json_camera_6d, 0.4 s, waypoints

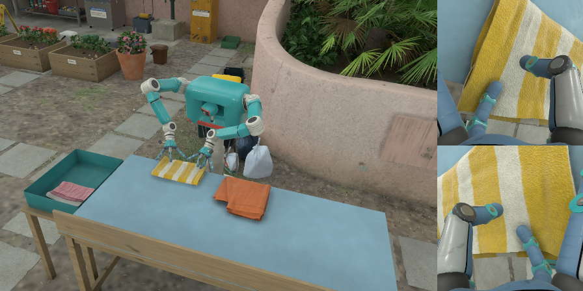R -305 91 2142, 7 97 -22, -12 22 97, 26, tips 0 -20 123, 92 0 112, 0 19 123, -97 0 108. L -120 130 2096, -42 90 -14, -33 -30 -90, 33, tips 0 23 123, 96 0 108, 0 -23 123, -96 0 108. Base. Camera 2095, 5 -84 -54
{"right": {"position": [-0.305, 0.091, 2.142], "rotation": [-0.991, 0.042, -0.130, -0.118, 0.225, 0.967], "gripper": 0.026, "thumb": [0.000, -0.020, 0.123], "index": [0.092, 0.000, 0.112], "middle": [0.000, 0.019, 0.123], "ring": [-0.097, 0.000, 0.108]}, "left": {"position": [-0.120, 0.130, 2.096], "rotation": [0.844, 0.331, -0.422, -0.330, -0.298, -0.896], "gripper": 0.033, "thumb": [0.000, 0.023, 0.123], "index": [0.096, 0.000, 0.108], "middle": [0.000, -0.023, 0.123], "ring": [-0.096, 0.000, 0.108]}, "base": [0.000, 0.000, 0.000]}

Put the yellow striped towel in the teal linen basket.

{"right": {"position": [-0.302, 0.086, 2.148], "rotation": [-0.991, 0.042, -0.130, -0.118, 0.225, 0.967], "gripper": 0.027, "thumb": [0.000, -0.020, 0.123], "index": [0.096, 0.000, 0.108], "middle": [0.000, 0.020, 0.124], "ring": [-0.097, 0.000, 0.108]}, "left": {"position": [-0.117, 0.126, 2.101], "rotation": [0.845, 0.330, -0.422, -0.331, -0.298, -0.895], "gripper": 0.033, "thumb": [0.000, 0.023, 0.123], "index": [0.096, 0.000, 0.108], "middle": [0.000, -0.025, 0.123], "ring": [-0.096, 0.000, 0.108]}, "base": [0.000, 0.000, 0.000]}
